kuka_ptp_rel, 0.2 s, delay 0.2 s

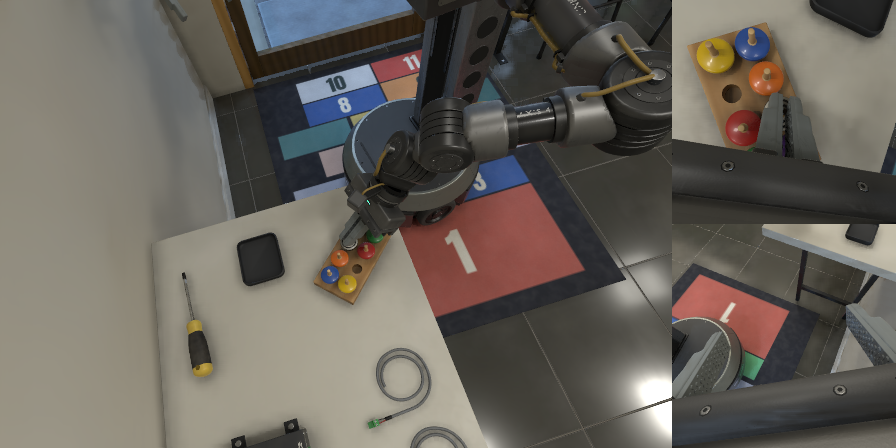R joints 97 26 -86 84 -53 41 -134, 552 -14 232, -23 77 -60, 88 42 20, 110. L joints 45 89 -57 120 -47 -26 -65, 479 530 54, 60 5 -79, 8 -100 0, 5. Torso joints 649. Camera 568 826 733, -10 -44 -89, -91 40 -9

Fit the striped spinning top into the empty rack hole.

L: PTP_REL {A1 1.64, A2 0.23, A3 1.67, A4 0.69, A5 -3.49, A6 1.06, A7 1.70}
L: GRIP(4.5)
